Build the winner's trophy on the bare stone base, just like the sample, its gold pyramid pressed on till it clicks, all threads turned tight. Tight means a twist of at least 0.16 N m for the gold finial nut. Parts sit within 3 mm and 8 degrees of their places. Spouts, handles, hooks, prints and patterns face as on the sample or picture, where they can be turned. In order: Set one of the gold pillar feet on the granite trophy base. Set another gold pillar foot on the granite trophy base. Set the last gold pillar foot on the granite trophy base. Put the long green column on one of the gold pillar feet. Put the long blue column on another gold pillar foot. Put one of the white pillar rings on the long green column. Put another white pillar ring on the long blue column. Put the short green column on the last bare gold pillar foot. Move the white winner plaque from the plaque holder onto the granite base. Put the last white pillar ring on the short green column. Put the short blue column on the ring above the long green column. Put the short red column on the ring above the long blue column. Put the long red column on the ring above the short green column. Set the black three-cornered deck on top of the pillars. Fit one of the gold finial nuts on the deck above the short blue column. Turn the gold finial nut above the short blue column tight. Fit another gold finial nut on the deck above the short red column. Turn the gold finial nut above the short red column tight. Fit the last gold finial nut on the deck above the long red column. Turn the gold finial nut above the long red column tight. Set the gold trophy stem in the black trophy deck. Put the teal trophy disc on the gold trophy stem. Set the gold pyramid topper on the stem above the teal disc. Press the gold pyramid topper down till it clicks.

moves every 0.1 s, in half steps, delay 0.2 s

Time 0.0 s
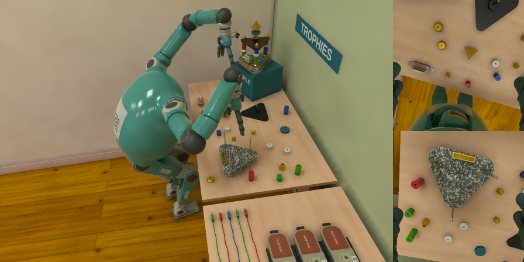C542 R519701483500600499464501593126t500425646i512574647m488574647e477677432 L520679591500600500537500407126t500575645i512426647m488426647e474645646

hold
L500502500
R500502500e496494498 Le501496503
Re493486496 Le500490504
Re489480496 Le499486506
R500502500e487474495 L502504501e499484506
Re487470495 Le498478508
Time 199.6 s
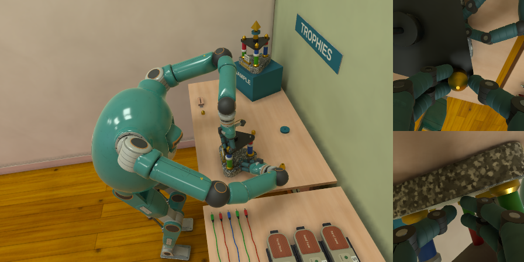C542 R527752470448541575415474455004t500489646i512510647m488510647e495703393 L511721466500600500515500401017t500519645i512486648m488484647e513652540

L499500497500606500500t500486495
L500500500499608502500
L500500500499606502500
L498500499499606502500e503512504
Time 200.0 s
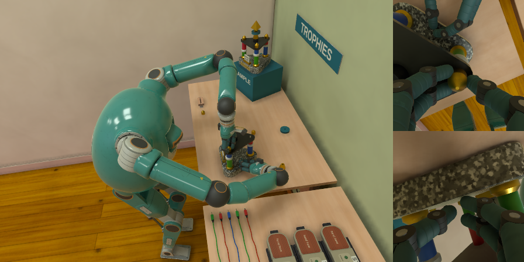C542 R527752470448541575415474455004t500489646i512510647m488510647e495703393 L511721466500600500439500421014t500517644i512486647m488486646e514655540

L498500499500606500500t500490496i500510496m500510497
L500500500500608500500t500488495i500512495m500511496
L500500500499608502500m500512495
L499500502499606502500e501506503
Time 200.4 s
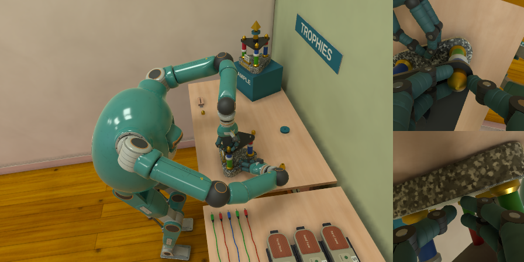C542 R527752470448541575415474455004t500489646i512510647m488510647e495704393 L511721466500600500401500489014t500517644i512486647m488486646e514657540

L499500502500606500500
L499500502500606500500
L500500500499606502500
L499500502500608500500
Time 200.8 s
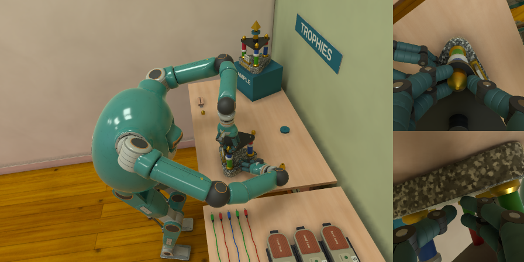C542 R527752470448541575415474455004t500489646i512510647m488510647e495704393 L511722466500600500423500564014t500517644i512486646m488486646e515660541

L499500502500600500500
L500500500500562500500
L500500500500524500500
R500500500500500500500 L500500500500498500500
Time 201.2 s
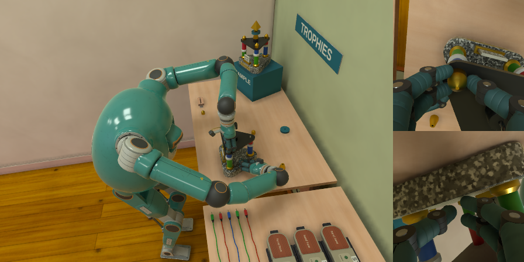C542 R527752470448541575415474455004t500489646i512510647m488510647e495703393 L511722466500600500479500598014t500517645i512486646m488487646e515662541

hold
hold
hold
Ri500498499
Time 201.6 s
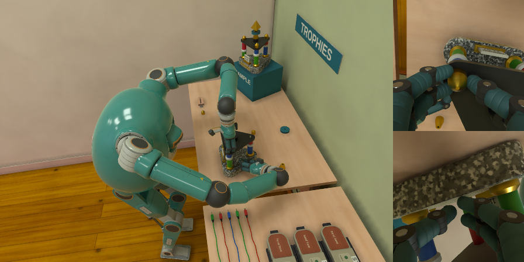C542 R527752470448541575415474455001t500489646i512506646m488510647e495704392 L511722466500600500478500598014t500517645i512486646m488487646e515662541

Ri500499499 Lt500489496i500509497m500509497
R500506500 L500500500500496500500t500496499i500504499m500503499
R500510500i500501500 L500500500500490500500t500501500i500499500m500499500
R500512500i500501500 L500502500500480500500t500502500i500498500m500498500
Ri500501501 L500502500500468500500t500503500i500497500m500497500
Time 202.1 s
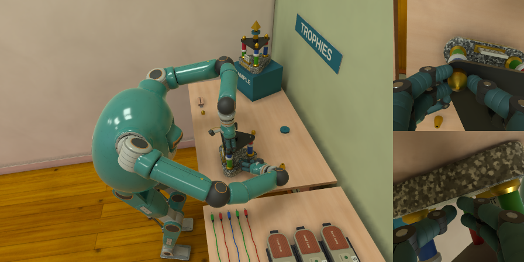C542 R527752470448541575415474455002t500489646i512507645m488510647e495704393 L511721466500600500474500597016t500518645i512485647m488485646e515662541

Ri500501501 L500500500500442500500t500503500i500497500m500497500
Ri500501501 L500500500500416500500
Ri500502501 L500500500500402500500t500500499
L500500500500400500500t500501500i500497500m500497500e498486499
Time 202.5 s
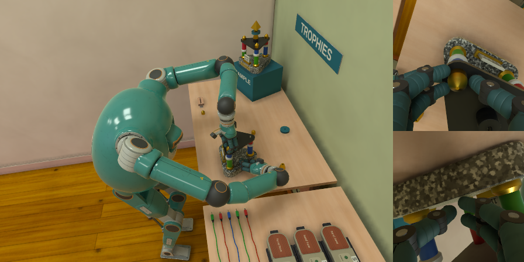C542 R528752470448541575415474455002t500489646i512508645m488510647e495704393 L511721466500600500437500577022t500522645i512482647m488482646e515661541

Ri500503502 L500500500500402500500m500497500
L498500499498400499500t500501501m500497500
Ri500503502 L499502497500400500500
Ri500504502 L501500498500400500500
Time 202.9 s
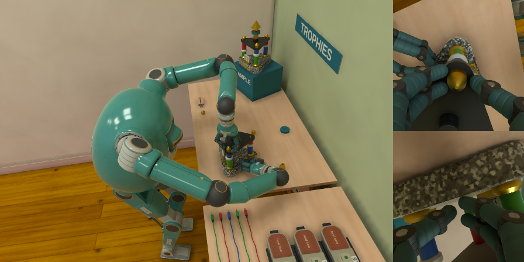C542 R528752470448541575414474455003t500489646i512508646m488510647e495704393 L511721466501600500401501513026t500522645i512479647m488479647e515659541

L501500498500400500500e498486499
L501500498498400499500
Ri500505502 L503500499500402500500
L503500499500406500500
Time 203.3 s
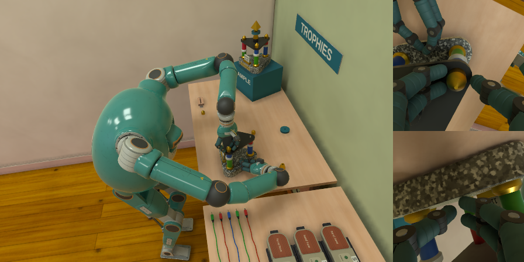C542 R528752470448541575414474455003t500489646i512508646m488510647e495704393 L511722466501600500419501441026t500522645i512479647m488479647e514657540

L501500498500438500500
L500500500500476500500
Ri500506503
hold
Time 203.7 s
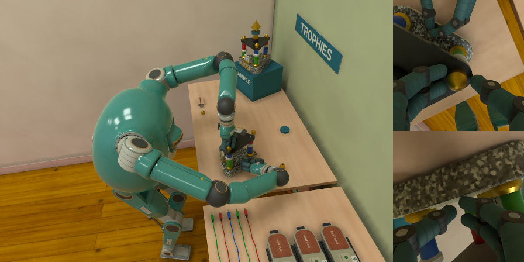C542 R528752470448541575414474455003t500489646i512509646m488510647e495704393 L511721466501600500454500411026t500522645i512479647m488478647e514656540

Lt500497500i500504500m500503500
L502500501500502500500t500495500i500506500m500505500
Ri500507503 L504500502500504500500t500495500i500506500
L502500501500506500500t500495500i500506500m500505500
L502500501500506500500t500500499i500506500m500505500
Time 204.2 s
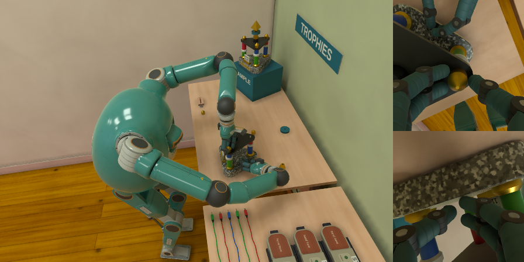C542 R528752470448541575414474455003t500489646i512509646m488510647e495704393 L511721466501600500453500412019t500519646i512484647m488482647e514656540

L502500501500506500500t500500499i500501499m500505500
Ri500508503 L500500500500510500500t500494498i500505498m500503499
L498500499500526500500t500480492i500513494m500511495e499496502
L498500499500544500500t500470485i500522490m500519491
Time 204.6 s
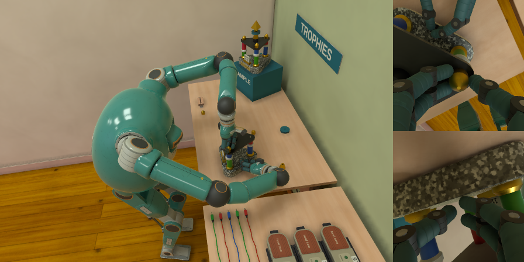C542 R528752470448541575414474455003t500489646i512509646m488510647e495704393 L511721466501600500448501415017t500520646i512486647m488486647e514656540

L500500500500554500500t500469484i500524489m500521490
Ri500508504 L500500500500556500500t500468482i500526487m500523488
L501500503500556500500
Ri500508503 L501498503500554500500
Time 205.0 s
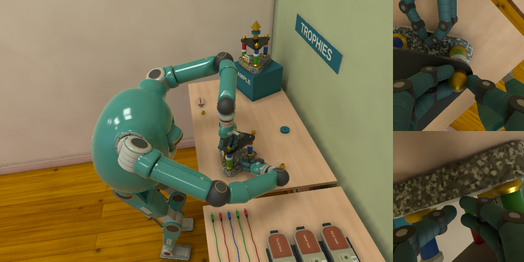C542 R528752470448541575414474455003t500489646i512509646m488510647e495704393 L511722466501600500421501439012t500516645i512487646m488487646e514657540

Ri500508503 L501498503500542500500
L502498501500526500500
L502498501500520500500
L502498501500520500500
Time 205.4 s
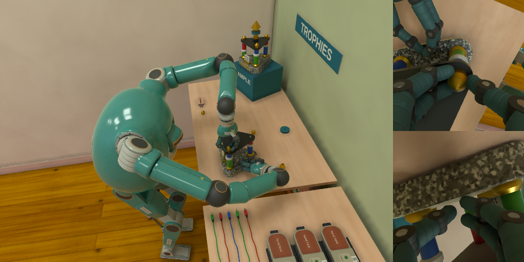C542 R528752470448541575414474455003t500489646i512510647m488510647e495704393 L511722466500600500406500466012t500516645i512487646m488487646e514658541

L502498501500520500500
L502498501500518500500
L502498501500518500500
Ri500509502 L502498501500520500500
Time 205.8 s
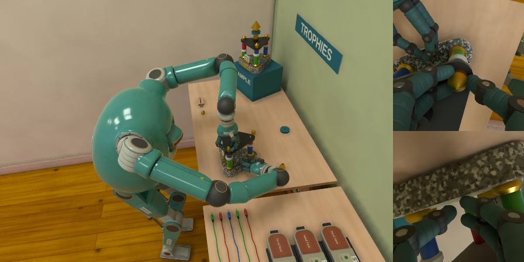C542 R528752470448541575414474455003t500489646i512510647m488510647e495704393 L511722466500600500402500479012t500516645i512487646m488487646e514659541

R500500500500500500500 L500500500500500500500
hold
Ri500502501
Ri500495499
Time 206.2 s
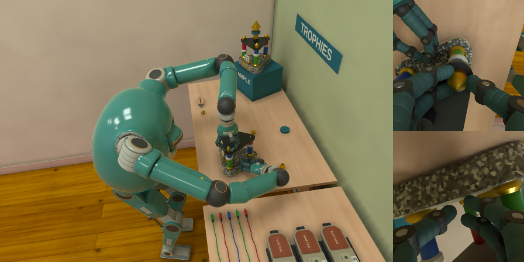C542 R528752470449541575414474455007t500489646i512517649m488510647e495704393 L511722466500600500402500482012t500516645i512487646m488487646e515659541

Ri500493498
Ri500494498 Lt500470484i500525488m500522490
Lt500485494i500512496m500511496
L500498500t500501500i500500501m500500501
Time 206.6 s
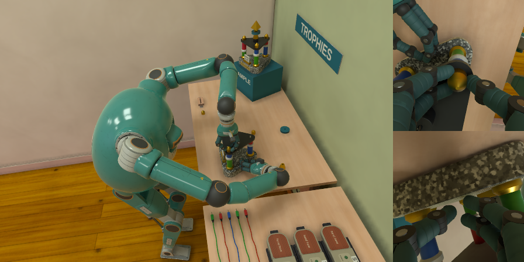C542 R528752470449541575414474455004t500489646i512512647m488510647e495704393 L511722466500600500402500482012t500516645i512487646m488487646e515659541

Lt500502500i500499500m500499500
L500498500t500502499i500498499m500498499
Lt500503499i500497499m500496499
Lt500508500i500489499m500490500
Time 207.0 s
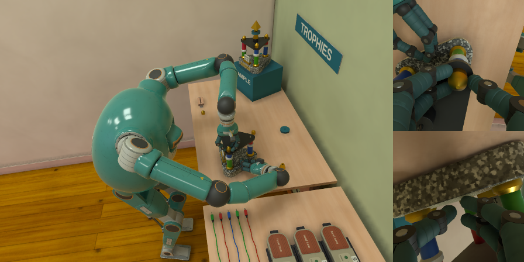C542 R528752470449541575414474455004t500489646i512511647m488510647e495704393 L511721466500600500402500482017t500519645i512484647m488485646e514659541

L500498500t500510500i500485499m500485500
L500496500t500507501i500489500m500489501
L500484500500498500500i500495500m500495500
L502466501500496500500
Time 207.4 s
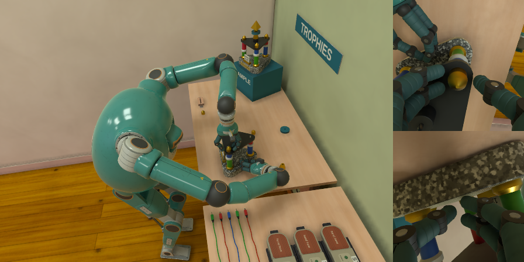C542 R528752470449541575414474455004t500489646i512511647m488510647e495704393 L511721466500600500402500483039t500528645i512472646m488472646e514658541

L503442504500482500500i500501500
L504420509500464500500
L514412524502454501500
L524416543502450501500
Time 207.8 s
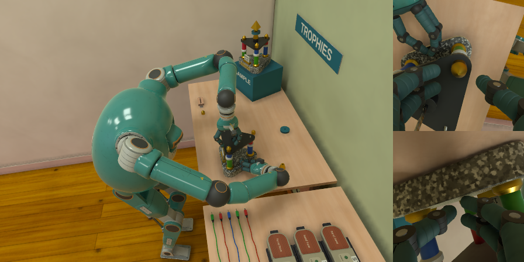C542 R528752470448541575414474455004t500489646i512511647m488510647e495704393 L512708467501600499405500468040t500529646i512472646m488472646e513652542

L536440563500446500500e481464556
L547470581500446500500e480480569
L551500590500446500500e480498578
L551524590500446500500e481512576
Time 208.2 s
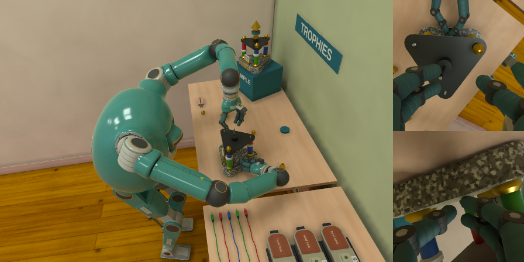C542 R528752470449541575414474455004t500489646i512511647m488510647e495704393 L519695480500600500425500434040t500529646i512472646m488472646e509644554

L549540586502446501500e482518566
L546548582502448501500
L546550582500446500500
L546554582501446498500
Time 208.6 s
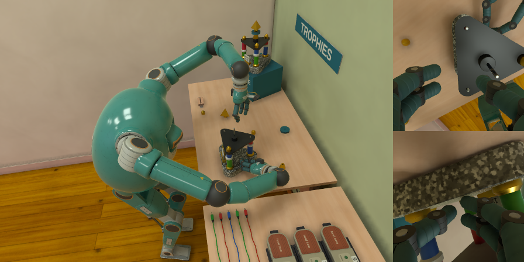C542 R528752470449541575414474455004t500489646i512510647m488510647e495704393 L530702499500600500458500409040t500529646i512472646m488472646e505648569

L544556579501448498500
L543562576500448500500
L539568570500446500500
L535576565500446500500e488524526
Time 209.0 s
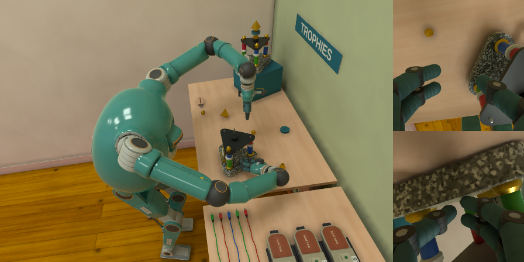C542 R528752470449541575414474455004t500489646i512510647m488510647e495704393 L541715517500600499498499400040t500529646i512472646m488472646e501654580

L531584556501446498500
L527590547503446499500
L519594536500450500500
L513592523500452500500
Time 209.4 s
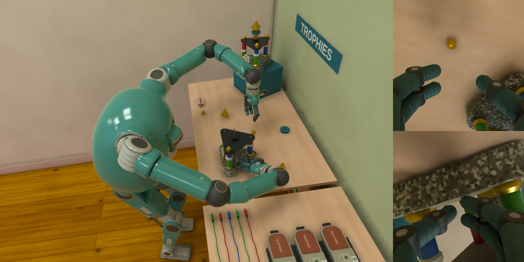C542 R528752470449541575414474455004t500489646i512510647m488510647e495704393 L548733529500600500539500408040t500529646i512472646m488472646e500661584

L507576513501460498500
L504556505501472498500
L502534501500484500500
hold
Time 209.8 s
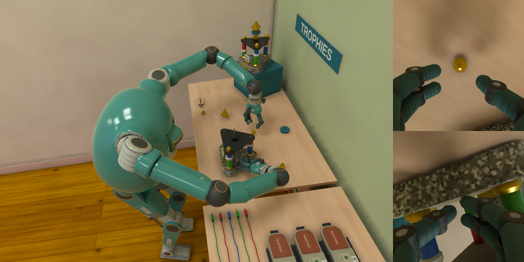C542 R528752470448541575414474455004t500489646i512510647m488510647e495704393 L550750533500600500565500424040t500529646i512472646m488472646e501669584

hold
hold
hold
L499518497t500495500i500504500m500504500
L500536496
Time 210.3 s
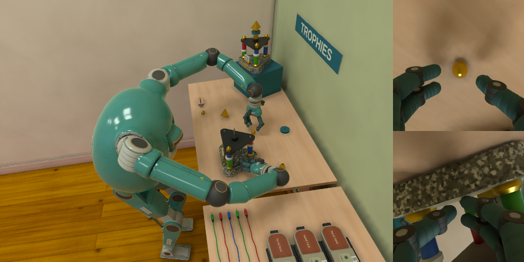C542 R528752470449541575414474455004t500489646i512510647m488510647e495704393 L550752533500600500567500426040t500529646i512472646m488472646e501670584

L499542497t500495500i500504500m500504500
L498536499t500495500i500504500m500504500
L500522500499500497500t500495500i500504500m500504500
L500506500t500495500i500504500m500504500
